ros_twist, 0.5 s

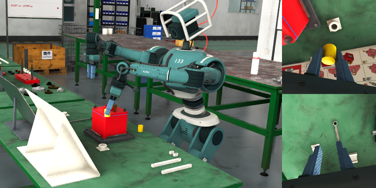R 432 -312 243, 0 0 -100, 1 100 0, 31. L 580 139 176, 26 -17 -95, 53 85 0, 26. Base. Camera 1423 1582 654, -56 -80 -23, -82 56 6

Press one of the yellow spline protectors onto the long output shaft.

right_twist: {linear: {x: 0.000, y: 0.000, z: 0.000}, angular: {x: 0.00, y: 0.00, z: 0.00}}
right_gripper: {position: 0.031}
left_twist: {linear: {x: -0.127, y: -0.184, z: 0.136}, angular: {x: -0.03, y: -0.03, z: -0.67}}
left_gripper: {position: 0.000}
cmd_vel: {linear: {x: 0.000, y: 0.000}, angular: {z: 0.000}}
